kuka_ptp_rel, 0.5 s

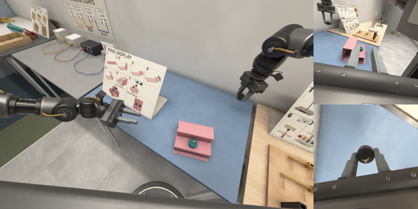R joints 109 38 -123 75 -74 19 25, 599 -411 950, 1 -1 -100, -99 -17 0, 38. L joints 84 56 -121 121 14 37 -119, 383 108 1008, -18 -98 -1, -98 18 -5, 26. Torso joints 708. Base. Camera 128 6 1400, 64 5 -76, 8 -100 0

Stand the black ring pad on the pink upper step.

R: PTP_REL {A1 2.12, A2 -0.28, A3 5.29, A4 27.29, A5 1.13, A6 -5.71, A7 -0.23}
R: GRIP(31.9)
